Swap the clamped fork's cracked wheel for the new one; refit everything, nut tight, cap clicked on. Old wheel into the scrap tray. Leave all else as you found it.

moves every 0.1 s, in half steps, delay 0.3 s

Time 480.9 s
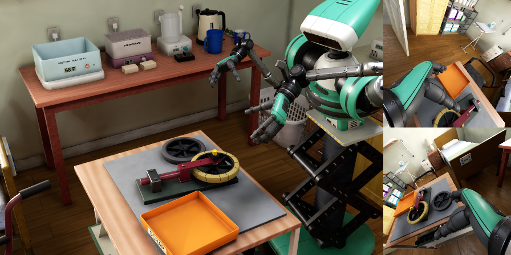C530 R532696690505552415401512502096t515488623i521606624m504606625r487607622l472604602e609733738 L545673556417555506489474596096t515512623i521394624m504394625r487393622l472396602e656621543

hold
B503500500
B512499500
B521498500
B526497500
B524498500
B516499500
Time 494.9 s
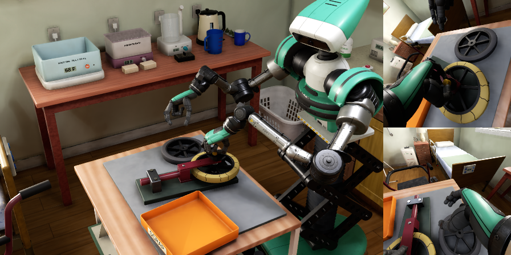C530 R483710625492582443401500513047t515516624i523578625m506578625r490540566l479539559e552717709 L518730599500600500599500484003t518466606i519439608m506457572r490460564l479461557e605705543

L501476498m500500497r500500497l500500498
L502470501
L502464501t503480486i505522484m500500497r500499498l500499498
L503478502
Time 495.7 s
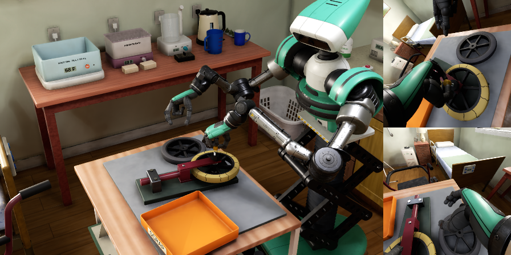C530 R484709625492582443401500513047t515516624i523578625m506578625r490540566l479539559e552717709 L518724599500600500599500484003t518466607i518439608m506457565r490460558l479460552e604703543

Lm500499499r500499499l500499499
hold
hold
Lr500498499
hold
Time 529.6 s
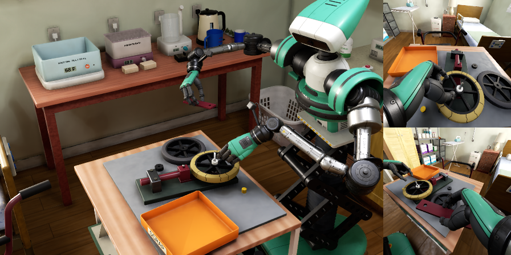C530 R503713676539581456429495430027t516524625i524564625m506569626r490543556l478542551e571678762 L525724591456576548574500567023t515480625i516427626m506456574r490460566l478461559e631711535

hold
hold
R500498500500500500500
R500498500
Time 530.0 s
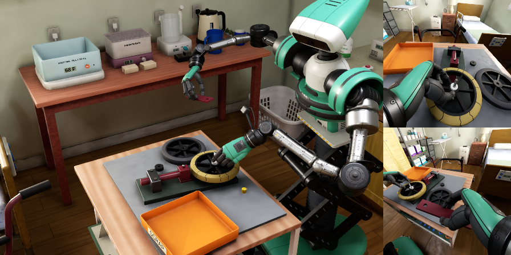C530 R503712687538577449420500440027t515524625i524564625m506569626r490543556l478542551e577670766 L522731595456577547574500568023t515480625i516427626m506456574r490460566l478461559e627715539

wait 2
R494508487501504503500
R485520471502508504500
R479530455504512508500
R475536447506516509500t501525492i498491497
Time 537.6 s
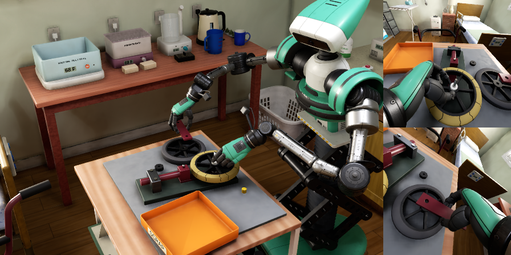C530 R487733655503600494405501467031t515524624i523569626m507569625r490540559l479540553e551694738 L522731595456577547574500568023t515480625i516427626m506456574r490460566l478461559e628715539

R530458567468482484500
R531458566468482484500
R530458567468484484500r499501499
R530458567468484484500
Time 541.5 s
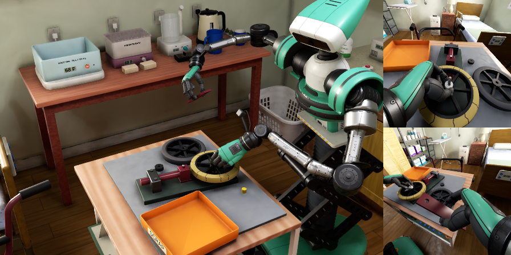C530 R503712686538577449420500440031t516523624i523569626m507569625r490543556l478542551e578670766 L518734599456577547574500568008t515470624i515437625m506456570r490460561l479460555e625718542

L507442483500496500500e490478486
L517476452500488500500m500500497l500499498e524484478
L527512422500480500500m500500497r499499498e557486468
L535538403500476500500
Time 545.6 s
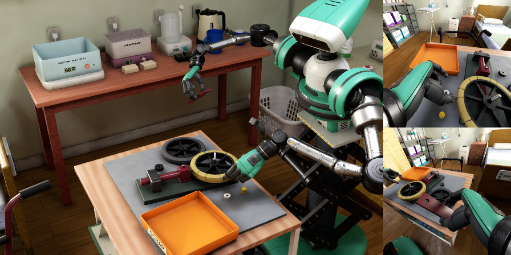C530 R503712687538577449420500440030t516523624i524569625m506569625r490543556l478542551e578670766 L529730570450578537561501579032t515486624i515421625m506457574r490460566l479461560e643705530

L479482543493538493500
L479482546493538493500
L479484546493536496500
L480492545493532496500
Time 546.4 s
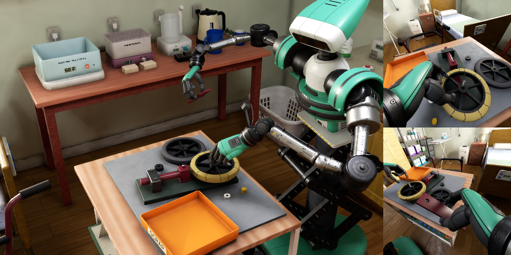C530 R503712687538577449420500440030t516523624i524569625m506569625r490543556l478542551e578670766 L522724588480586547592501539032t515486624i515421625m506457574r490460566l479461560e627705532

L494536520
L498520511
hold
hold
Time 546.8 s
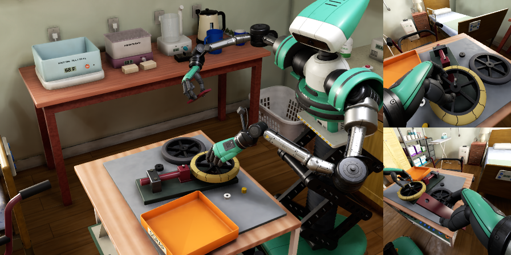C530 R503712687538577449420500440030t516523624i524569625m506569625r490543556l478542551e578670766 L520732594482587547594500535032t515486624i515421625m506457574r490460566l479461560e623708535

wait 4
L497512508
L496526514t500498500i500502500
L495532518t501494500i501505500
L495528516t500498500i500502500
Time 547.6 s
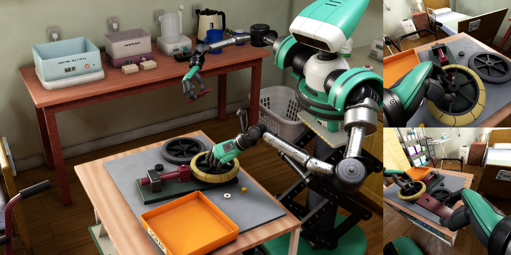C530 R503712687538577449420500440030t516523624i524569625m506569625r490543556l478542551e578670766 L519734595482587546594501535032t515486624i515421625m506457574r490460566l479461560e622709536

L496516509t500494499i500505499
L499506504t500501500i500499500
hold
Lt500499501i500501501
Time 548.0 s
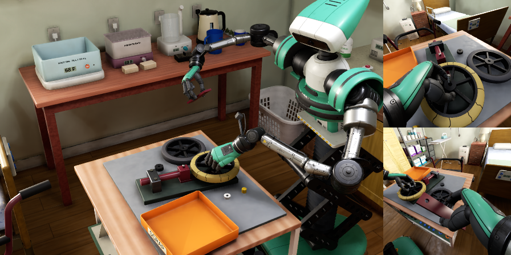C530 R503712687538577449420500440030t516523624i524569625m506569625r490543556l478542551e578670766 L518739598482587546594500535027t515482624i515424625m506457574r490460566l479461560e621712538

Lt500496500i500504500
Lt500495500
Lt500494500i500505500
Li500504500
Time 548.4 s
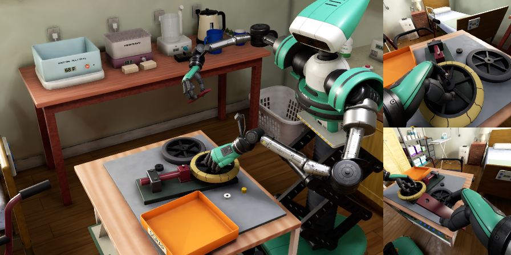C530 R503712686538577449420500440030t516523624i524569625m506569625r490543556l478542551e578670766 L518740599482587546594501535027t515482625i515424625m506457574r490460566l479461560e621713539

Lt500495500i500504500
Lt500495499i500504499
Lt501487497i501512497m500500497r500500498l500500498
Lt502480494i503520494r500500497l501500497
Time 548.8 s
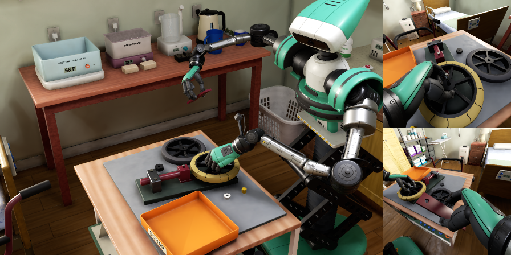C530 R503712687538577449420500440030t516523624i524569625m506569625r490543556l478542551e578670766 L518740599482587546594501535019t515477625i515428626m506457574r490460566l479461560e621713539

Lt501482495i502518496m500500497
L501496498t500488497i501512498m500500497r500500497l501499497
L500478500t500491498i500510498m500500497r500500497
L500458500m500500497l500500498
L500438500t501490498i502512498m500500497r500500497l500500498
L501430498t501487497i502514497m500500497l500500498
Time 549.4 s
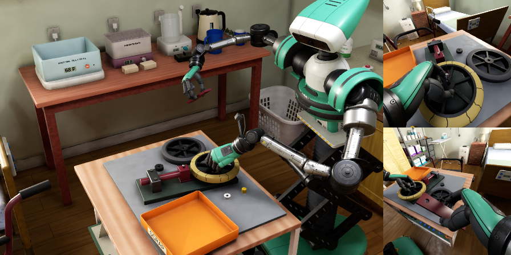C530 R503712687538577449420500440030t516523624i524569625m506569625r490543556l478542551e578670766 L518740599482587546594500535017t515475624i515429626m507457570r490460562l479460556e621713539

L503426499t502484496i503516496m500500497r500499497l500499498
L501426498t502482495i502517495m500500497l500499498e479474491
L501428496t502480494i503519494m500499498e479472491
L497434486500498500500t503478494i503521494m500499498r499499498l500499499e483474493
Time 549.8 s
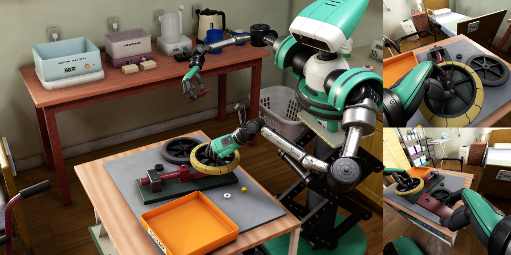C530 R503712686538577449420500440030t516523624i524569625m506569625r490543556l478542551e578670766 L518728599482587546594501535017t515475624i515430626m507457566r490460559l479460553e619710538

L491450463500488500500m500499499l500499499e493478493
L481470435500476500500m500499499e502484489
L474488411500468500500r500498499e510488488
L471502402500466500500e512492489
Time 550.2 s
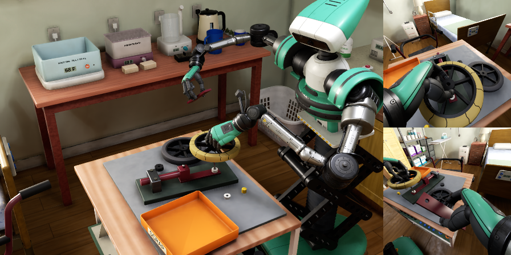C530 R503712686538577449420500440030t516523624i524569625m506569625r490543556l478542551e578670766 L517714597481587546593501536017t515475624i516430625m507456563r490459557l478459552e615705537

L469508398500466500500e513494492
L469508398500466500500e509496494
L469506398500466500500e502494497
L469508398499464502500e497496498
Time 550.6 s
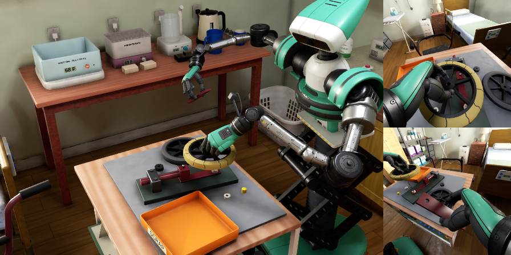C530 R503712686538577449420500440030t516523624i524569625m506569625r490543556l478542551e578670766 L512713579472587541583500556017t515475624i516430625m507455563r490457556l478458551e616702534

L469508398499464502500e493496500
L469508398499464502500e488496504
L469504398500464500500e481494507
L469508401500466500500e476494508
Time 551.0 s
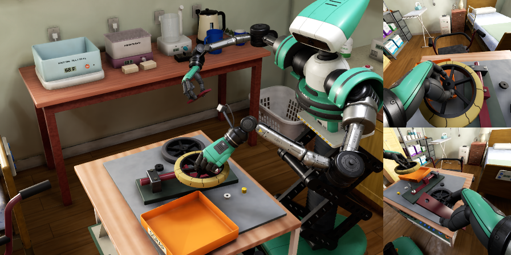C530 R503712686538577449420500440030t516523624i524569625m506569625r490543556l478542551e578670766 L505715557463587533567500574017t515475624i516430625m507455563r490457556l478458551e617701534

L471520409499464502500e475498512
L473534420499466502500e476502515
L481552445499478502500
L489562466
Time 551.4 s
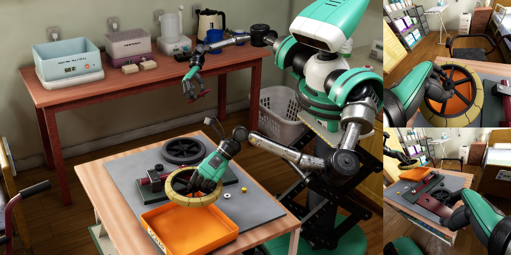C530 R503712686538577449420500440030t516523624i524569625m506569625r490543556l478542551e578670766 L498718536456587524547500588017t515475624i516430625m507455563r490457556l478458551e613700535

L495558485
L501542496
L502520501t504479494
hold
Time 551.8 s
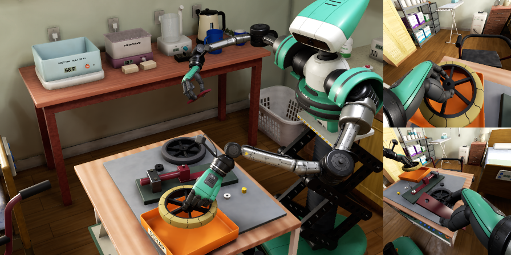C530 R503712686538577449420500440030t516523624i524569625m506569625r490543556l478542551e578670766 L494729525453586518535500594017t515475624i516430625m507455563r490457556l478458551e610702537

hold
hold
hold
hold
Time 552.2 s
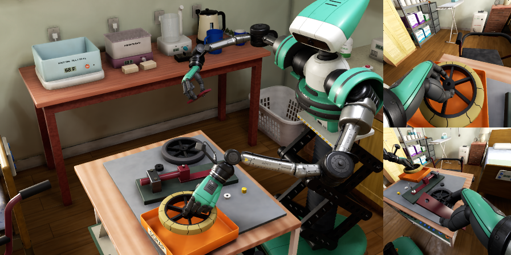C530 R503712686538577449420500440030t516523624i524569625m506569625r490543556l478542551e578670766 L494733525452586517535500594017t516475624i516430625m507455563r490457556l478458551e611704538

hold
hold
L502512501499500497500
L502530501498500496500
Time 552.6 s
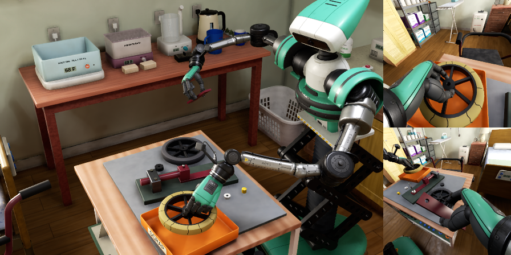C530 R503712686538577449420500440030t516523624i524569625m506569625r490543556l478542551e578670766 L494733525453586517535500594017t516475624i516430625m507455563r490457556l478458551e611704538

L502546501497500493500
L501550498
L500548500498500496500
L502540501
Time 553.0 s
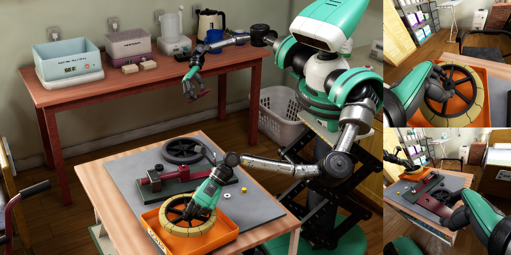C530 R503712686538577449420500440030t516523624i524569625m506569625r490543556l478542551e578670766 L494737525454587517535501594017t516475624i516430625m507455563r490457556l478458551e610705539

L500524500
Rt503523493 L500514500t502484496i501516496
Lt500494499i500505499e501496496
Lt500501500i500499500
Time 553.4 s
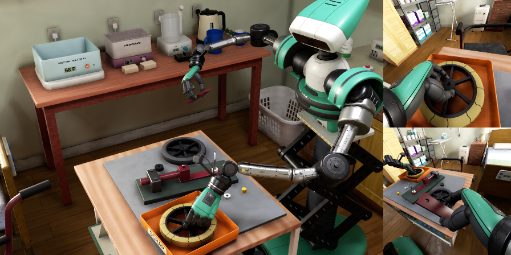C530 R503712686538577449420500440030t516523624i524569625m506569625r490543556l478542551e578670766 L494747525457589515535501594017t516475624i516430625m507455563r490457556l478458551e610707541

Lt500501500i501499500
Lt501502500i501498500
Lt500502500i500498500
Lt500507500i500495500m500501502r500501501l500501501
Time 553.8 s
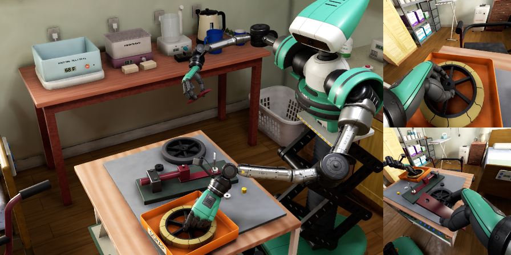C530 R503712686538577449420500440030t516523624i524569625m506569625r490543556l478542551e578670766 L494748525456589515535501594019t515476625i515429626m507455563r490457556l478458551e610707541

Lt500511500i500489500m500501505r500501502
Lt500510500i500492500m500502507r500502506l501502505
Li499495500m500501507r500501504l501501503
Lt499502500m500500506r500501507l500501503
Lm500499504l500501504
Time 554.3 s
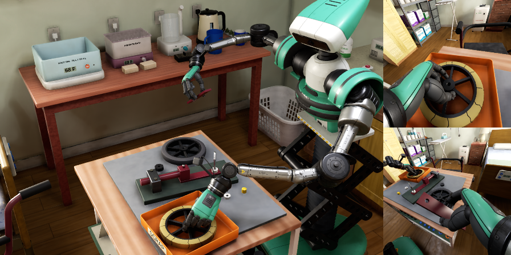C530 R503712687538577449420500440030t516523624i524569625m506569625r490543556l478542551e578670766 L494748525456589515535501594028t516483625i516423626m507456565r490458557l478459552e610707541

Lr500501504
Lm500500502r500500502l501500504
hold
hold
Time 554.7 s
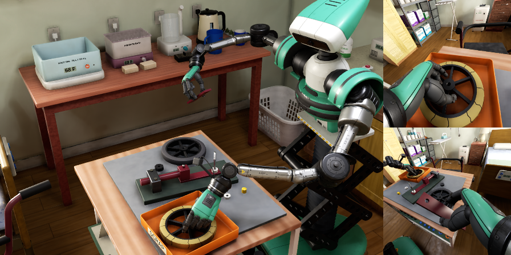C530 R503712687538577449420500440030t516523624i524569625m506569625r490543556l478542551e578670766 L494748525456589515535501594036t515489625i515418626m507457573r490459564l478461556e610707541

L502478504
L502452508
L501420513
L500404519
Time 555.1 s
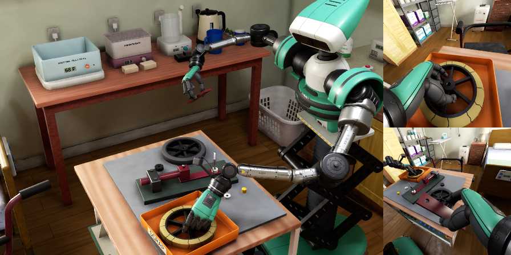C530 R503712686538577449420500440030t516523624i524569625m506569625r490543556l478542551e578670766 L494748525457589515535501594036t515489625i515418626m507457574r490459566l479461560e610707541

L499394535
L498402554500502500500t500498500i500502500e479472498
L496422576502514501500i500503500e483478501
L495448592502526501500t501490499i501510499m500500498r500500498l500500498e488490504
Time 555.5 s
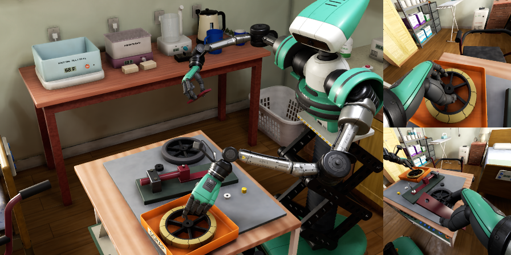C530 R503712686538577449420500440030t516523624i524569625m506569625r490543556l478542551e578670766 L494732528456589515535501594036t515489625i515418626m507457575r490459566l479461560e609704539

L495474607503532499500t500499500i500501500m499500500r500501500l500501500e487502508
L494490611502532501500i500499500l500501500
L494498615502532501500t500503500m500500501r500500501l500500501
L494500615502530501500t500501500
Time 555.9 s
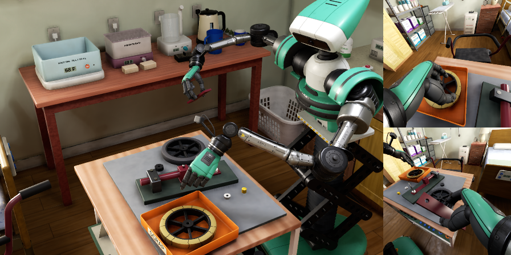C530 R503712687538577449420500440030t516523624i524569625m506569625r490543556l478542551e578670766 L493717545458588521545501589028t515483624i515424625m507456574r490459565l479461559e606700539

L494498615502530501500
L493498613500530500500e474504526
L493498613502530501500e472500527
L493498613502530501500e470502531
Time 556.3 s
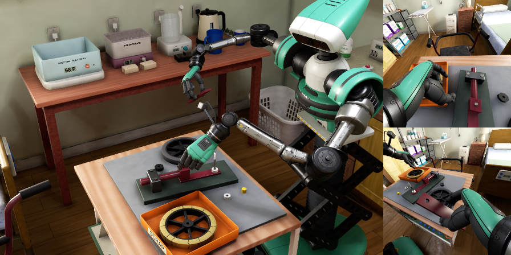C530 R503712686538577449420500440030t516523624i524569625m506569625r490543556l478542551e578670766 L492717569463588530564500577032t515485625i515421625m506457574r490460566l478461560e602702543

L494500615502530501500e469504537
L494500615502530501500e466502540
L492496614502530501500e467500543
L495500614502530501500e466500545
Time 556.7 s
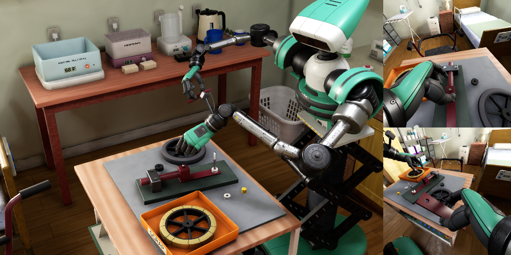C530 R503712686538577449420500440030t516523624i524569625m506569625r490543556l478542551e578670766 L490717592470588538579500562032t515486625i515421625m506457574r490460566l478461560e597703549

L493510613502530501500e469502547
L494522608502532501500e474504547
L493542591502526501500
L494562570502518501500
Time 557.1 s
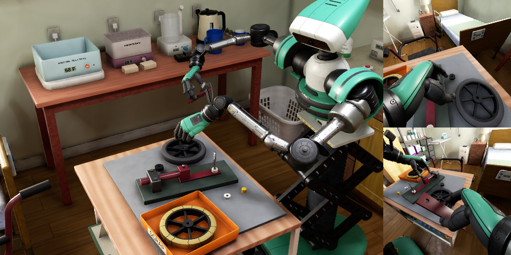C530 R503712687538577449420500440030t516523624i524569625m506569625r490543556l478542551e578670766 L489717616478587544590500544032t515486625i515421625m506457574r490460566l478461560e589703558

L498580544
L499582523
L502570508
L501550503
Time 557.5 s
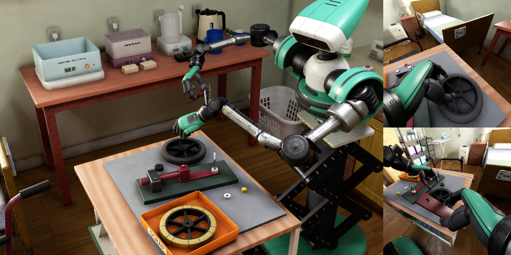C530 R503712687538577449420500440030t516523624i524569625m506569625r490543556l478542551e578670766 L488727634486587548596500528032t515486625i515421625m506456574r490460566l478461560e586706567

L500526500
hold
hold
hold
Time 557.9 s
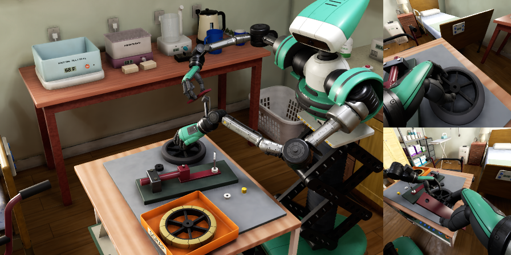C530 R503712686538577449420500440030t516523624i524569625m506569625r490543556l478542551e578670766 L488740636486587548596500528032t515486625i515421625m506456574r490460566l478461560e588711570

L503500499500502500500
hold
hold
Rt502523494i498486496
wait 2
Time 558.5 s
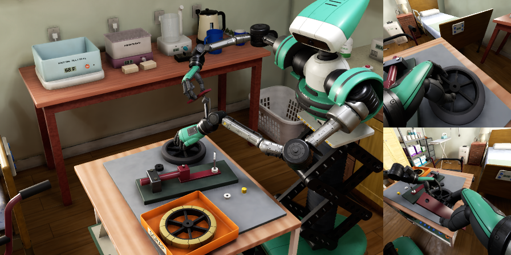C530 R503712687538577449420500440030t516523624i524569625m506569625r490543556l478542551e578670766 L488741636486587548596501527032t515486625i515421625m506456574r490460566l478461560e588712570

L498510506
L495522511
L495530516500498500500e497502512
L495530516t500498500i500502500
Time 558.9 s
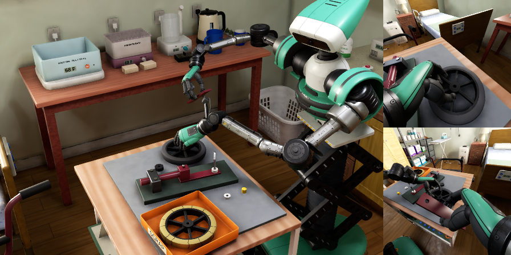C530 R503712687538577449420500440031t515523624i524568625m506569625r490543556l478542551e578670766 L488741636486587548596501527032t515486625i515421625m506456574r490460566l478461560e588712570

L497526515t500494499i500506499m500500499l500500499
L498524513t500498500i500502500m499500500l501500500
L500514507t500493499i500506499m500500499l500500499
Lt500501500i500498500m500500501l501500500
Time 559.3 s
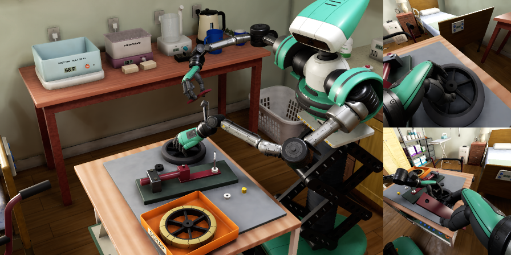C530 R503712687538577449420500440031t515523624i524568625m506569625r490543556l478542551e578670766 L487747639486587548596500528031t515485625i515422625m506456574r490460566l478461560e587712573

L500498500
Lt500499501i500501501
Lt500496500i500504500
Li500504500
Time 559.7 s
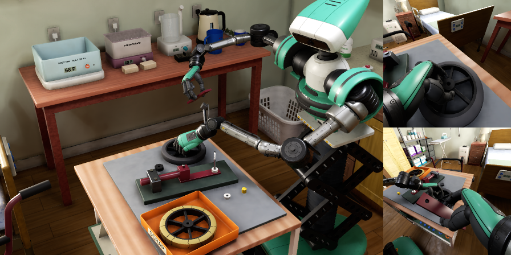C530 R503712687538577449420500440031t515523624i524568625m506569625r490543556l478542551e578670766 L487749641486587548596500528024t515480624i515425625m506457574r490460566l479461559e588713575

Lt500495500i500505500
Lt500496500
Lt499500500i500504500
Lt500497499i500504499m500500499
Lt501488497i501512497m500500497r500500498l500500498
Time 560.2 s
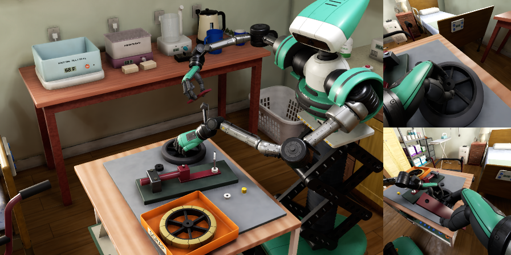C530 R503712687538577449420500440031t515523624i524568625m506569625r490543556l478542551e578670766 L487749641485587548596501528020t515477624i515428625m506457575r490460566l479461559e587713575

Lt502480495i503519495r500500497
Lt502479494i503520494m500500497l500500497
L501496498t502479494i503520494m500500497r500500497
L500480500i502520494m500500497r500500497l501499498
L500458500m500500497l501499498
L500426500m500500497r500500497l501499498
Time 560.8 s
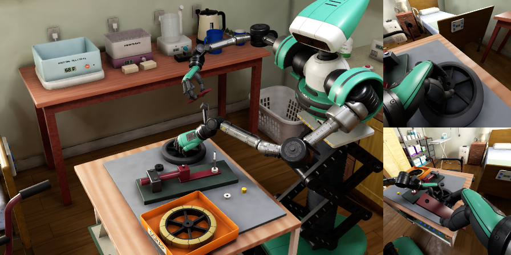C530 R503712687538577449420500440031t515523624i524568625m506569625r490543556l478542551e578670766 L487749641485587548596500528017t516475624i516430625m506456571r490460563l479461557e587713575

L504406498m500500497l500500498
Rt504523493 L508394496
L512394486m500500497r500499497l500500498e485464478
L526406467500494500500e498472463
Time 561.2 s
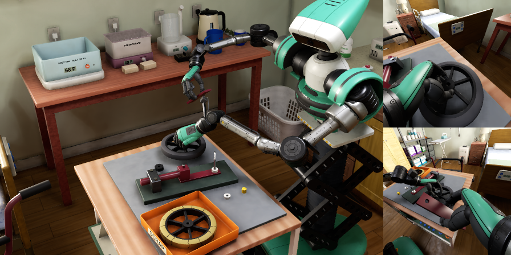C530 R503712686538577449420500440031t515523624i524568625m506569625r490543556l478542551e578670766 L487740641485587548596501528017t515475624i515430625m506456567r490460560l479460554e586711574

L542424446500486500500e514486449
L556454429500480500500m500499498r499499499l500499499e531504442
L563478419500478500500e544512436
L568494415501478498500e554518435
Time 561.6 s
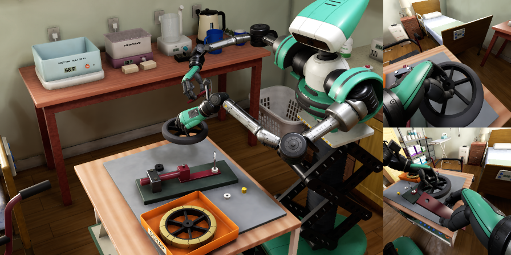C530 R503712687538577449420500440030t516523624i524568625m506569625r490543556l478542551e578670766 L490720636484587547595501531017t515475624i515430625m506456564r491459557l479460552e584705569

L566498414501478498500r500498499l500499499e561516437
L566502414501478498500e564512439
L567502417498478499500e564508442
L562502424498480499500e563506448
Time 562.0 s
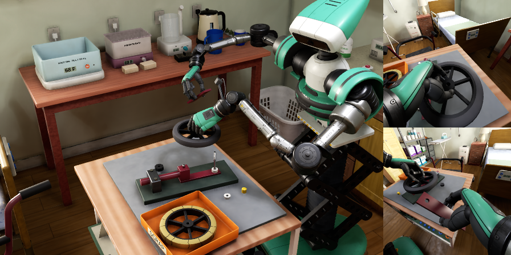C530 R503712686538577449420500440030t516523624i524568625m506569625r490543556l478542551e578670766 L503715620477586545589501545017t515475624i515430625m506455563r490458557l478459551e593707557

L553504434498484499500e556502458
L534508455500490500500e542502473
L518514476501494498500e526502486
L505510492
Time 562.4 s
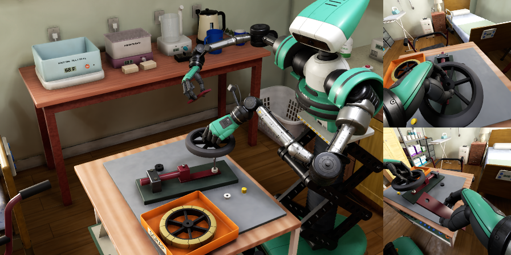C530 R503712686538577449420500440030t516523624i524568625m506569625r490543556l478542551e578670766 L515716604470586541581501558017t515475624i515430625m506455563r490457556l478458551e605709545

L502502497
Rt502523494
hold
L500498500
